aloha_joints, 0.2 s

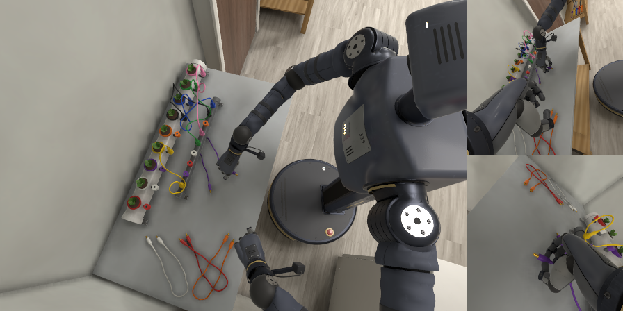R joints 26 24 -57 90 36 -50 -7, 475 -25 18, 3 -2 -100, 57 82 0, 0, tips 17 36 105, 19 57 107, 6 44 63, -10 42 57, -21 41 52. L joints 92 85 -113 123 105 -43 -46, 378 278 221, 0 0 -100, -35 94 0, 10, tips 18 -29 107, 18 -65 108, 6 -43 74, -10 -41 66, -21 -39 60. Torso joints 781. Base. Camera 396 277 1106, 6 -33 -94, -100 -3 -5
[1.603, 1.487, -1.974, 2.141, 1.836, -0.742, -0.798, 0.11, 0.018, -0.029, 0.107, 0.018, -0.065, 0.108, 0.006, -0.043, 0.074, -0.010, -0.041, 0.066, -0.021, -0.039, 0.060, 0.451, 0.418, -0.987, 1.579, 0.629, -0.868, -0.115, 0.00, 0.017, 0.036, 0.105, 0.019, 0.057, 0.107, 0.006, 0.044, 0.063, -0.010, 0.042, 0.057, -0.021, 0.041, 0.052, 0.781, 0.000, 0.000, 0.000]

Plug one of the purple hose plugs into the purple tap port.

[1.603, 1.487, -1.974, 2.141, 1.836, -0.742, -0.798, 0.11, 0.018, -0.029, 0.107, 0.018, -0.065, 0.108, 0.006, -0.044, 0.073, -0.010, -0.041, 0.066, -0.021, -0.040, 0.059, 0.457, 0.421, -1.002, 1.676, 0.478, -0.930, -0.076, 0.00, 0.020, 0.052, 0.096, 0.022, 0.040, 0.097, 0.006, 0.044, 0.063, -0.011, 0.042, 0.056, -0.021, 0.041, 0.052, 0.781, 0.000, 0.000, 0.000]
